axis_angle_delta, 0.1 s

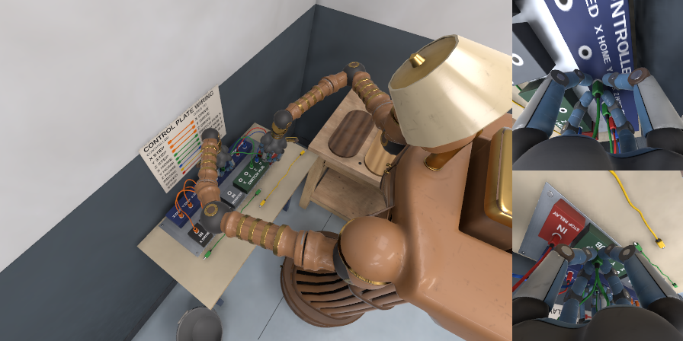R 579 -185 128, 16 13 -98, 12 98 15, 9, tips 0 -15 178, 15 0 178, 1 13 178, -14 0 177. L 773 -38 72, -3 -8 -100, 93 37 -6, 31, tips 0 26 178, 25 -1 178, -1 -25 178, -24 0 178. Base. Camera 230 510 1221, 28 -46 -84, -86 -50 -1

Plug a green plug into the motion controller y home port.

right position: 0.0 0.0 0.0; gripper: 0.0; thumb: 0.0 2.9 -2.1; index: -4.2 0.0 -3.5; middle: -0.1 -4.1 -3.5; ring: 4.0 0.0 -3.3
left position: 0.0 0.0 0.0; gripper: 4.3; thumb: 0.0 0.5 0.0; index: 0.7 0.1 0.0; middle: 0.1 -0.6 0.1; ring: -0.7 -0.1 0.0
base: 0.0 0.0 0.0
